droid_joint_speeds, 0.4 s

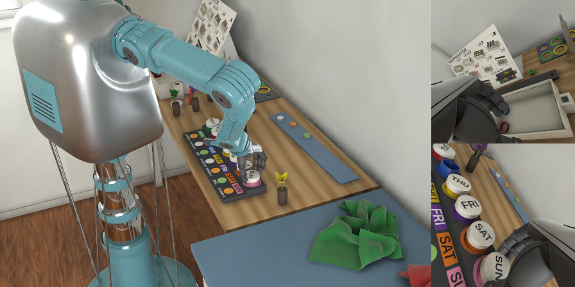R joints 21 88 -83 123 -23 -33 104, 259 -380 60, 0 0 -100, 100 10 0, 43, tips 15 17 124, 21 75 125, 4 75 125. L joints 18 57 -8 112 45 -77 28, 472 400 243, 0 0 -100, -100 -8 0, 47, tips 15 -16 125, 21 -78 126, 4 -78 126. Torso joints 414. Base. Camera -688 -1311 983, 56 64 -52, 72 -69 -8

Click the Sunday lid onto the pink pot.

[0.00, 0.00, 0.00, 0.01, 0.02, -0.02, 0.00, 0.50, -0.001, -0.027, 0.003, 0.001, 0.021, 0.003, -0.001, 0.016, 0.002, 0.00, 0.00, 0.00, 0.00, 0.00, 0.00, 0.00, 0.51, 0.000, 0.000, 0.000, 0.000, 0.000, 0.000, 0.000, 0.000, 0.000, 0.000, 0.000, 0.000, 0.000]
